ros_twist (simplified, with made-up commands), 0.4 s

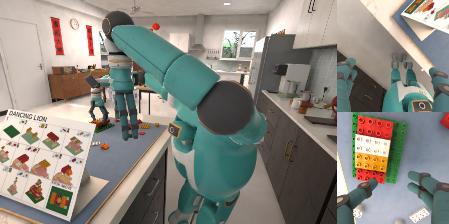R 428 -548 91, -2 -2 -100, -74 67 0, 54, tips 0 -36 145, 12 35 146, -12 34 146. L 414 146 322, 0 0 -100, 0 -100 0, 126, tips 0 75 145, 12 -74 147, -12 -74 147. Base. Camera 506 598 502, -43 -85 -31, -90 44 4

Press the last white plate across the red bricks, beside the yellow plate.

right_twist: {linear: {x: 0.051, y: 0.188, z: -0.024}, angular: {x: 0.01, y: -0.01, z: 0.70}}
right_gripper: {position: 0.054}
right_thumb: {thumb_x: 0.000, thumb_y: 0.000, thumb_z: 0.000}
right_index: {index_x: 0.000, index_y: 0.000, index_z: 0.000}
right_middle: {middle_x: 0.000, middle_y: 0.000, middle_z: 0.000}
left_twist: {linear: {x: 0.000, y: 0.000, z: 0.000}, angular: {x: 0.00, y: 0.00, z: 0.00}}
left_gripper: {position: 0.126}
left_thumb: {thumb_x: 0.000, thumb_y: 0.000, thumb_z: 0.000}
left_index: {index_x: 0.000, index_y: 0.000, index_z: 0.000}
left_middle: {middle_x: 0.000, middle_y: 0.000, middle_z: 0.000}
cmd_vel: {linear: {x: 0.000, y: 0.000}, angular: {z: 0.000}}
